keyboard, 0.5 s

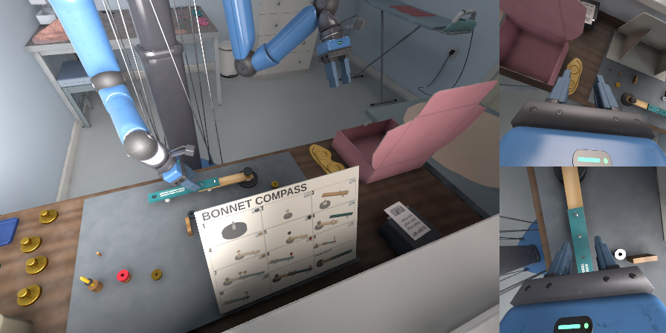R -162 602 458, 46 87 16, 34 -1 -94, 44. L 303 343 674, 32 79 -52, -85 0 -53, 45. Base. Camera 689, 3 75 66, 100 -4 0

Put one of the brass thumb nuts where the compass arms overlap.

R> a18 r4 s79 k11 q20 j4
